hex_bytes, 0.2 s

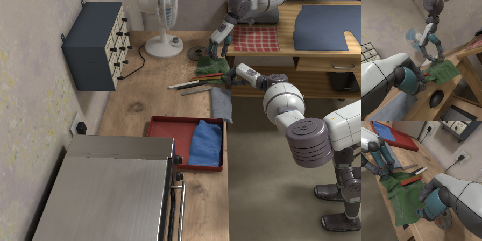R 153 983 1338, -1 100 0, -85 -1 -52, 23, tips 22 36 153, 30 79 154, 6 80 154. L 202 1011 1168, -47 79 39, 62 61 -50, 0, tips 21 -48 153, 31 -64 155, 6 -61 154. Base. Camera 1855, -3 74 67, 100 4 0

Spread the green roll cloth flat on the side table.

80084989483180782DCC67F37DF8088008268097FF812805804803800800800800FFF800800800800800800800800800800800800
